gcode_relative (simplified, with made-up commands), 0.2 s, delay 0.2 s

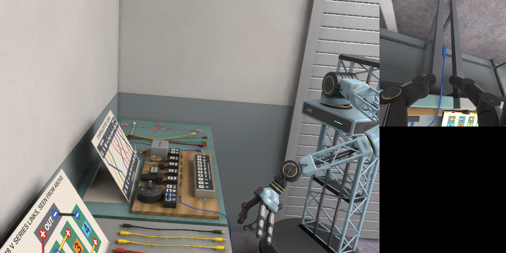R 748 318 785, 64 -2 -77, 4 100 1, 23, tips 0 -24 176, 30 125 157, 0 22 178, -30 125 157. Base. Camera 1521 1371 1612, -40 -86 -32, -92 39 8

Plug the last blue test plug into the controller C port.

G91 G1 X10.2 Y0.6 Z-24.0 A-0.2 B1.6 C0.5 S30.7
M100 (thumb) 0.0 -2.1 0.0
M100 (middle) 0.0 2.0 0.0
